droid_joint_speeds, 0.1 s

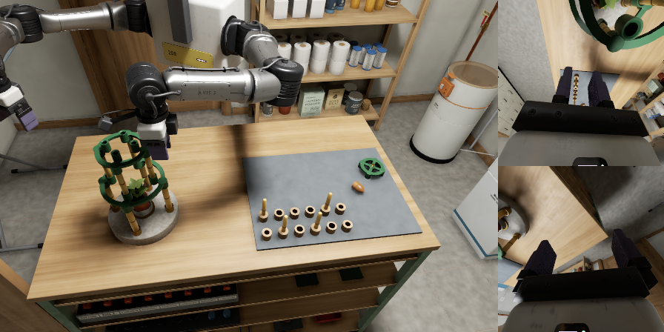R joints 100 35 -90 77 96 -97 42, 619 -234 281, 0 0 -100, 0 -100 0, 94. L joints 103 38 -87 81 98 -103 -19, 594 237 334, 1 1 -100, -90 -44 -1, 29. Torso joints 357. Base. Camera 1030 642 882, -63 -26 -73, -40 92 2

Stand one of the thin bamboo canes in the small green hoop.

[0.00, 0.00, 0.00, -0.01, -0.01, 0.01, -0.01, 0.00, -0.15, 0.54, -0.12, 0.51, -0.09, 0.24, 0.00, 0.72, 0.005, 0.000, 0.000, 0.00]
